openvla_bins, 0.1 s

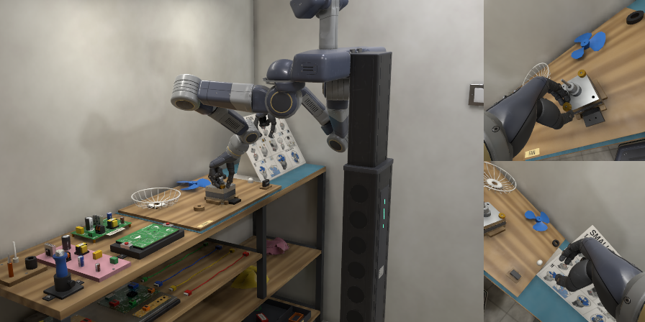R 95 -110 2211, 2 97 25, -94 -7 34, 29, tips 15 25 124, 24 69 125, 6 69 125, -10 41 66, -21 39 59. L -70 87 1983, 3 97 24, 90 8 -42, 19, tips 18 -29 124, 24 -64 125, 7 -63 125, -10 -43 56, -22 -42 51. Base. Camera 1476, -2 -97 -24

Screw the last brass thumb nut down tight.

128 128 128 128 128 128 77 128 128 128 128 128 128 128 128 128 128 128 128 128 128 128 128 128 128 127 101 123 53 127 128 128 128 128 128 128 127 129 128 129 130 128 129 129 128 128 128
